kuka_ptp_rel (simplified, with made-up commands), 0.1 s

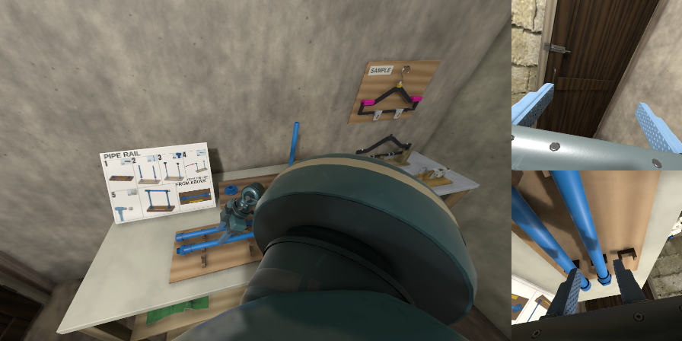R joints -21 30 19 119 -121 77 136, 356 -318 899, 42 40 -82, -69 72 0, 44. L joints 1 66 48 129 52 -68 -146, 430 471 1386, 98 18 -7, 19 -98 11, 110. Torso joints 497. Base. Head -60 37. Camera 73 -75 1440, 40 -70 -60, -87 -50 0

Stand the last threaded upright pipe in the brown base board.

R: PTP_REL {A1 -0.08, A2 -0.58, A3 -0.70, A4 -1.45, A5 -0.49, A6 -1.26, A7 -1.25}
